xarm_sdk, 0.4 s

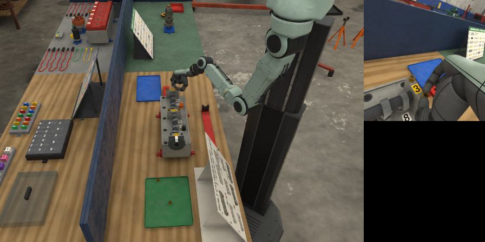R -51 -577 186, 27 -12 -95, -23 -97 5, 3, tips 22 39 129, 24 69 131, 8 54 75, -13 51 67. Base. Camera 1145 248 1247, -62 -41 -67, -56 83 2
arm.set_servo_cartesian([-51.3, -577.4, 185.8, 177.0, -17.1, -12.6])
arm.set_gripper_position(24)
arm.move_thumb(22.3, 39.2, 128.5)
arm.move_index(24.2, 69.4, 131.3)
arm.move_middle(8.3, 53.7, 75.4)
arm.move_ring(-13.5, 51.0, 67.2)
base.move(0.0, 0.0, 0.0)

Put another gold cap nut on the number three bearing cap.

arm.set_servo_cartesian([-51.3, -577.4, 186.7, 176.8, -16.8, -12.1])
arm.set_gripper_position(33)
arm.move_thumb(22.8, 38.7, 128.5)
arm.move_index(24.2, 70.4, 131.3)
arm.move_middle(8.3, 53.8, 75.4)
arm.move_ring(-13.4, 51.0, 67.1)
